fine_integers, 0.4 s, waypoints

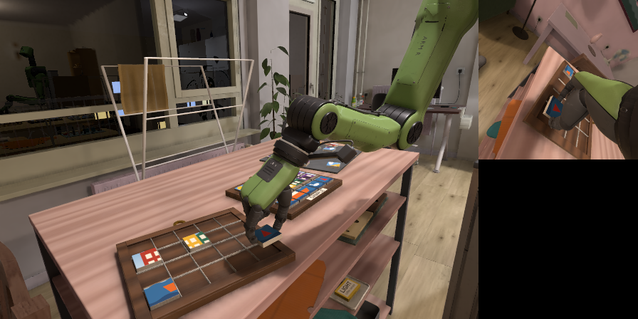R 528 -252 65, -8 -20 -98, 100 0 -8, 25, tips 15 19 124, 15 74 125, 7 44 63, -10 43 56. Base. Camera 797 93 335, -51 -81 -29, -83 55 -5
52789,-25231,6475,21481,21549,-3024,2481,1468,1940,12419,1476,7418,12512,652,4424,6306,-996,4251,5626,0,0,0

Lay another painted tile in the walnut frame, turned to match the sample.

52735,-25354,6534,21482,21532,-3028,962,1603,2990,12277,1600,6394,12368,653,4426,6298,-991,4170,5680,0,0,-3
